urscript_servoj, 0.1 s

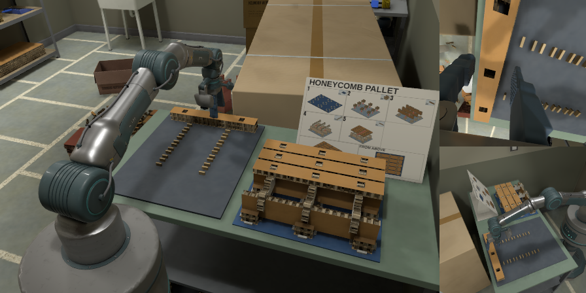R joints 10 65 47 0 66 -92, 774 -136 86, 2 0 -100, -99 14 -2, 67. Torso joints 186. Base. Camera -500 -481 872, 79 20 -58, 22 -98 -5
servoj([0.1808, 1.1425, 0.8213, -0.0013, 1.1556, -1.6124])
rq_move(66)
set_torso([0.186])
set_base([0.000, 0.000, 0.0000])

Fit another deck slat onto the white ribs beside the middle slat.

servoj([0.1503, 1.2165, 0.6856, 0.0023, 1.2108, -1.5836])
set_base([0.000, 0.000, 0.0001])
